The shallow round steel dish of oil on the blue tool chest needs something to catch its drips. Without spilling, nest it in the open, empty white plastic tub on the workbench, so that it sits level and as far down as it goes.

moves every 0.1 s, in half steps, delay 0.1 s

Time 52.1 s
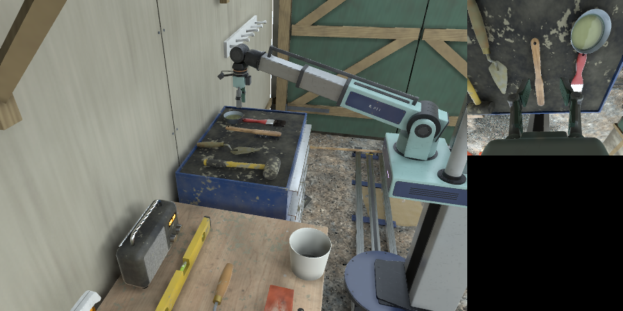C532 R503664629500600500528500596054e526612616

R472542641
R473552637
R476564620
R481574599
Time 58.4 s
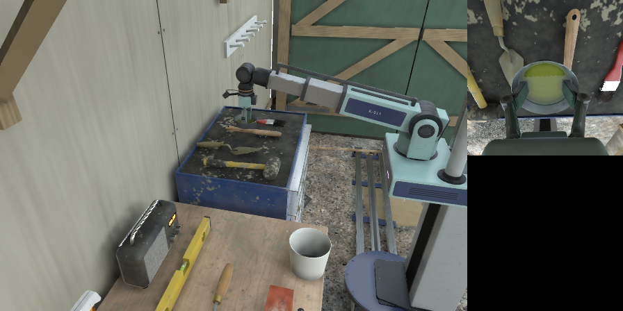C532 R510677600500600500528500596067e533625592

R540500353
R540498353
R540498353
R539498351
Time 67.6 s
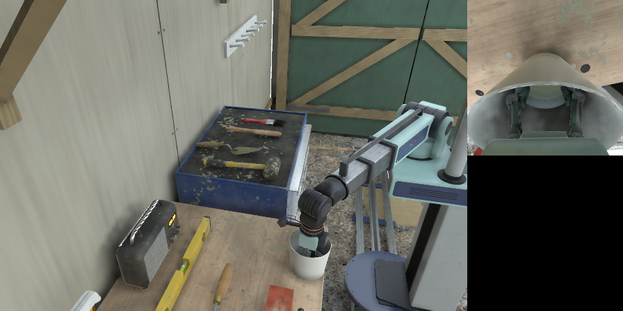C532 R551714436500600500548500588058e570657453

R500384500
R500384500
R500394500
R500420500
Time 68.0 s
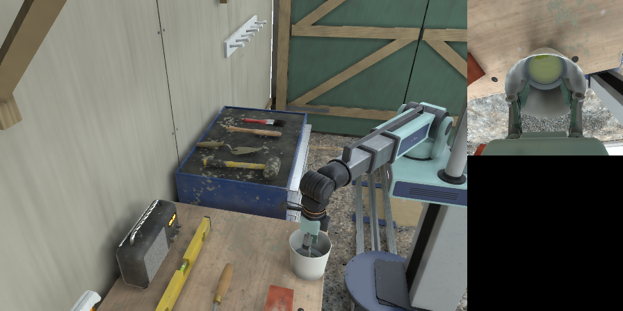C532 R551698436500600500548500588058e570643453

R500444500
R500468500
hold
hold
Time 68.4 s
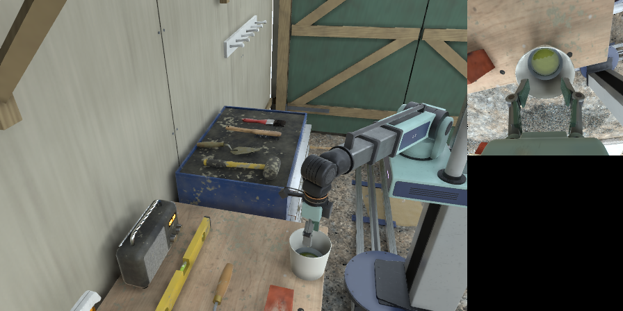C532 R551687436500600500548500588058e570634452

hold
hold
R500486500500500500538
R500470500
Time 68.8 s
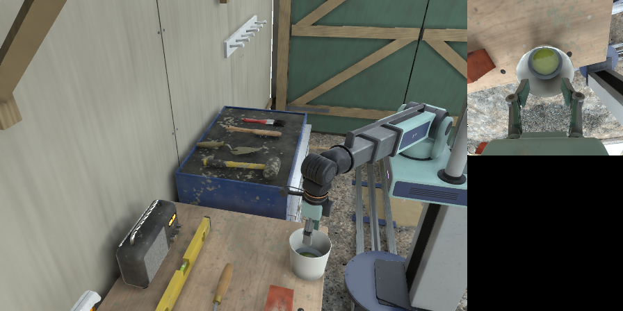C532 R551686436500600500548500588058e570633452

R500444500
R502426500
R500426500
R500440500
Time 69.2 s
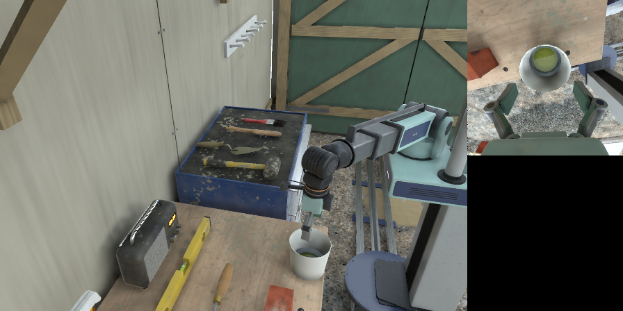C532 R551679436500600500548500588096e570627452

R500464500
R500482500
hold
hold
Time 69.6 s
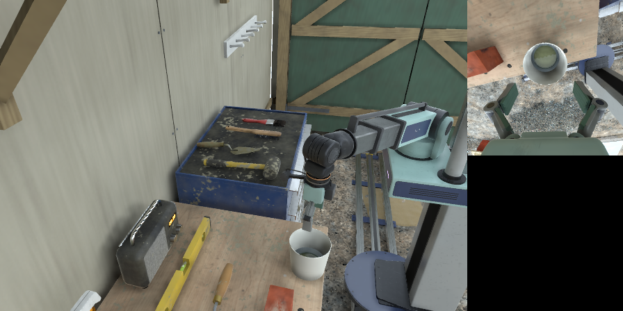C532 R551672436500600500548500588096e569620452

hold
hold
hold
hold
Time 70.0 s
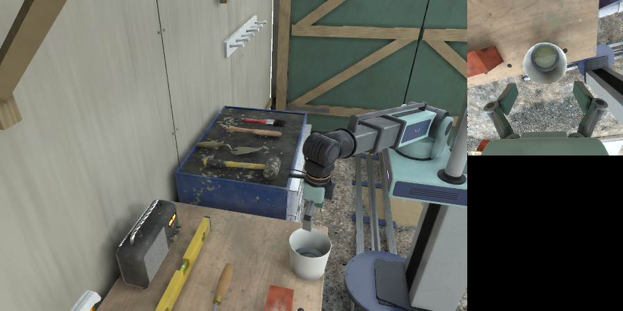C532 R551671436500600500548500588096e569620452

hold
hold
hold
hold
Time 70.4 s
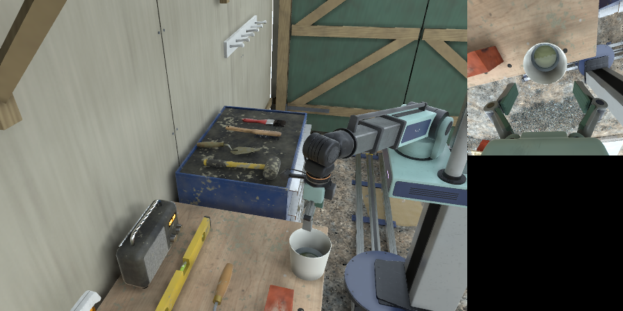C532 R551671436500600500548500588096e569620452

hold
hold
hold
hold
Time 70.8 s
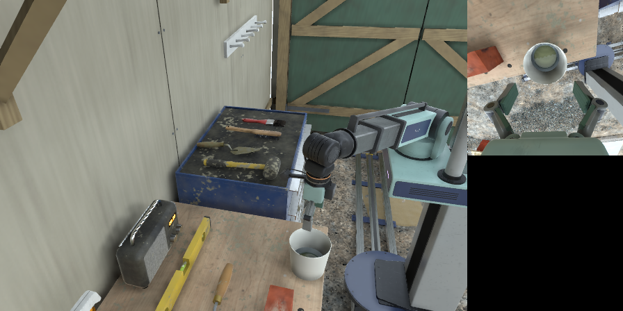C532 R551671436500600500548500588096e569620452

hold
hold
hold
hold
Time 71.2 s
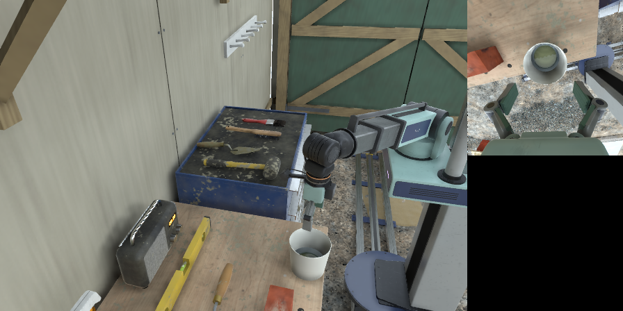C532 R551671436500600500548500588096e569620452

done
